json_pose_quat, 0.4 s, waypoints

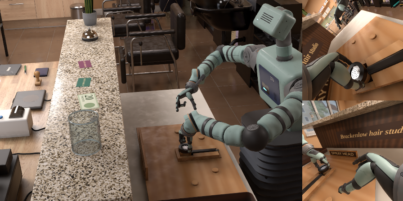R 433 -180 908, 4 82 -57, 100 -5 0, 49, tips 12 -3 104, 13 81 106, 5 36 63. L 498 29 838, 0 1 -100, -21 98 1, 36, tips 13 -6 104, 12 -72 105, 6 -37 53. Camera 950 1541 1853, -18 -88 -45, -98 21 -3
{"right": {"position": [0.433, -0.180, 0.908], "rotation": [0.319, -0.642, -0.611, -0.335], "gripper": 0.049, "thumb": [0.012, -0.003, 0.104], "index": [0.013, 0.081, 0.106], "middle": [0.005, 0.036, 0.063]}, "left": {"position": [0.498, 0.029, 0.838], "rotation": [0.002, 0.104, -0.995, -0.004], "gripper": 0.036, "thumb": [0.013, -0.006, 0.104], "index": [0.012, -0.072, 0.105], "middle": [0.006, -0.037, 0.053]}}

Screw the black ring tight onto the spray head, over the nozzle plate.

{"right": {"middle": [0.006, 0.036, 0.063]}, "left": {"position": [0.498, 0.029, 0.837], "rotation": [0.001, -0.286, -0.958, -0.002], "gripper": 0.021, "thumb": [0.014, -0.023, 0.103], "index": [0.014, -0.055, 0.104]}}
